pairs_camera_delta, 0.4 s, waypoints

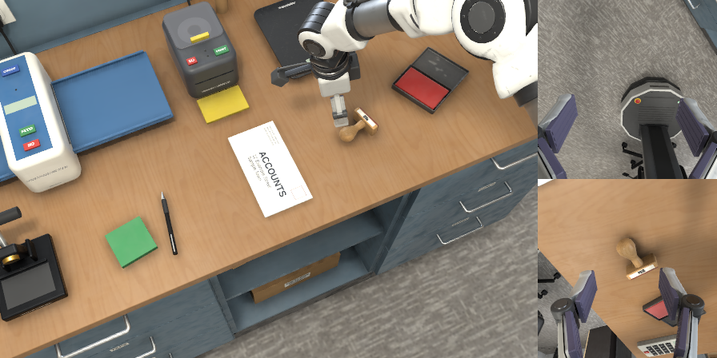R 131 -142 1072, 20 41 89, -11 -89 44, 64. L -321 510 755, 3 44 90, 36 -84 40, 96. Camera 1033, -3 -44 -90

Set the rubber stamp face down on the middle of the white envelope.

R: position x=+26 y=+9 z=+21 rotation rx=+4.9 ry=+17.8 rz=-19.9 grip=+32 | L: position x=+0 y=+0 z=+0 rotation rx=+0.1 ry=+0.0 rz=+0.0
